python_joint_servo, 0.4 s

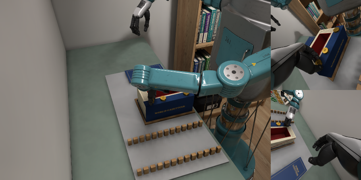R joints 101 64 -77 116 82 -72 30, 479 -241 312, 0 0 -100, 91 41 0, 35, tips 15 22 124, 24 72 126, 6 72 125. L joints 79 9 -70 44 104 -88 -86, 534 54 130, 0 0 -100, 46 89 0, 19, tips 17 -29 124, 24 -64 125, 7 -63 125. Torso joints 358. Base. Camera 756 698 748, -18 -75 -64, -96 28 -5
right.servo_j([1.759, 1.112, -1.347, 2.024, 1.435, -1.263, 0.526])
right.gripper.move(0.035)
right.move_thumb(0.015, 0.022, 0.124)
right.move_index(0.024, 0.072, 0.126)
right.move_middle(0.006, 0.072, 0.125)
left.servo_j([1.383, 0.161, -1.222, 0.761, 1.809, -1.532, -1.507])
left.gripper.move(0.019)
left.move_thumb(0.017, -0.029, 0.124)
left.move_index(0.024, -0.064, 0.125)
left.move_middle(0.007, -0.063, 0.125)
torso.move(0.358)
base.move(0.000, 0.000, 0.000)

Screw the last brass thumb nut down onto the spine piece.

right.servo_j([1.760, 1.112, -1.346, 2.025, 1.436, -1.264, 0.526])
right.move_thumb(0.014, 0.022, 0.124)
left.servo_j([1.326, 0.375, -1.253, 1.180, 1.714, -1.212, -0.932])
left.gripper.move(0.027)
left.move_thumb(0.016, -0.024, 0.124)
left.move_index(0.024, -0.070, 0.125)
left.move_middle(0.007, -0.069, 0.125)
